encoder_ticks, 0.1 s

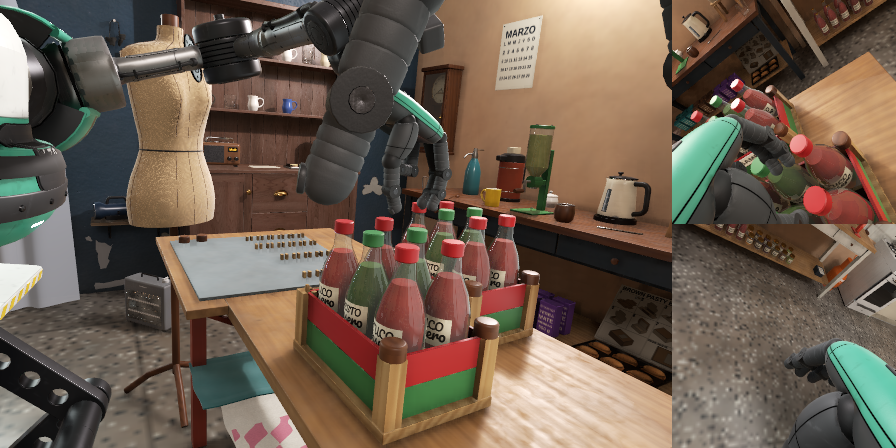R joints 68 118 -39 130 -87 73 -138, 355 -423 359, 0 1 -100, 94 -35 -1, 96, tips 15 -12 123, 21 106 124, 4 106 125, -13 107 122, -28 104 102. L joints 113 11 -95 91 68 -93 97, 520 -47 291, 3 1 -100, -95 -31 -3, 41, tips 15 -19 124, 23 -75 126, 7 -74 125, -10 -40 66, -21 -39 59. Torso joints 264. Base. Camera 262 -520 368, 31 93 -21, 95 -31 6
2827,3391,1603,3526,1059,2878,480,96,15,-12,123,21,106,124,4,106,125,-13,107,122,-28,104,102,3332,2178,968,3089,2822,991,3151,41,15,-19,124,23,-75,126,7,-74,125,-10,-40,66,-21,-39,59,264,0,0,2048

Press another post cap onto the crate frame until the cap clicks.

2823,3385,1613,3529,1056,2886,489,96,15,-12,123,21,106,124,4,106,125,-13,107,122,-28,104,102,3331,2186,968,3095,2821,993,3151,41,15,-18,124,23,-75,126,7,-74,125,-10,-40,66,-21,-39,60,264,0,5,2060
